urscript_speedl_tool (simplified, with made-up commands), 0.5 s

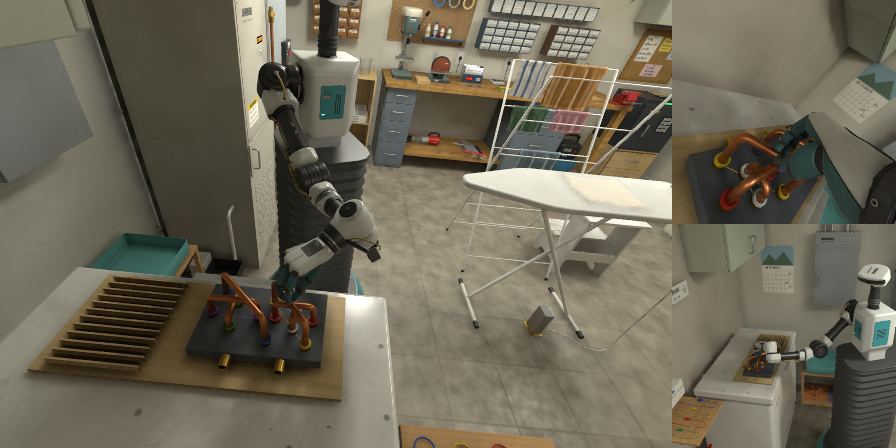R -54 553 446, -31 92 -24, -74 -39 -54, 3, tips 15 40 124, 23 57 125, 6 59 126, -10 40 64, -21 40 58. Base. Camera 695, 5 61 79, 100 -8 0

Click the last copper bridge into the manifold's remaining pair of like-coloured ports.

speedl(in_tool([-0.003, -0.011, 0.019, 0.00, 0.00, 0.00]), a=5)
rq_move(255)
set_thumb([0.001, 0.002, -0.002])
set_index([0.000, 0.000, 0.000])
set_middle([0.001, 0.003, 0.000])
set_ring([0.000, 0.000, 0.000])
set_little([0.000, 0.000, 0.000])
set_base([0.000, 0.000, 0.000])
